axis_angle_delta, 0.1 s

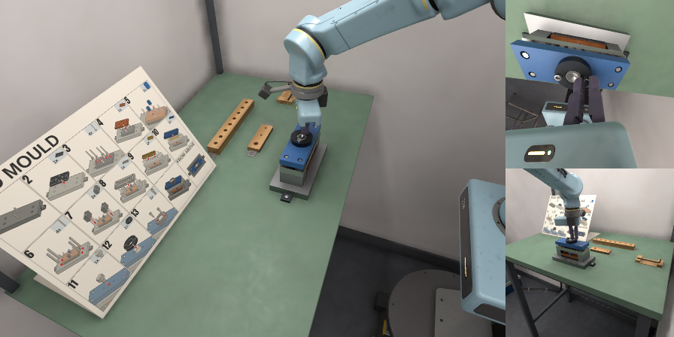R 587 15 123, 0 0 -100, 40 -92 0, 8. Camera 440 576 570, 33 -62 -71, -91 -41 -6

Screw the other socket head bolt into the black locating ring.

position: 0.0 0.0 0.0; rotation: 0.00 -0.02 -1.00 27.0; gripper: 0.7
